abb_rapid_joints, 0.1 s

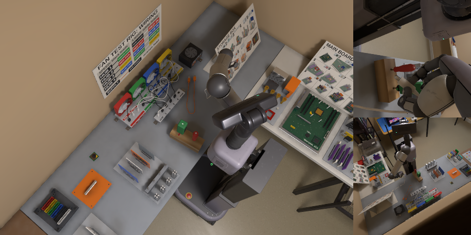R joints 148 -18 -53 127 -138 95 -29, 279 -232 1103, 21 19 -96, -64 77 1, 0, tips 16 29 91, 15 47 92, 5 38 52, -8 36 47. Torso joints 830. Base. Camera 73 456 2443, 19 -31 -93, -79 -61 5
MoveAbsJ [148.3,-18.1,-52.8,127.0,-137.9,95.4,-29.1], vmax, fine, tool0;
g_MoveTo 0.5;
Set_thumb [15.6,29.3,90.8];
Set_index [15.4,46.9,92.3];
Set_middle [5.3,37.7,52.4];
Set_ring [-8.5,36.0,47.1];
Set_torso [829.8];
Set_base [0.0,0.0,0.0];

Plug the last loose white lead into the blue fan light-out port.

MoveAbsJ [155.6,-16.5,-43.6,123.5,-126.9,93.5,-17.0], vmax, fine, tool0;
g_MoveTo 0.0;
Set_thumb [21.6,60.3,63.8];
Set_index [24.4,19.9,60.3];
Set_ring [-8.5,36.0,47.2];
Set_base [0.0,-0.1,0.0];
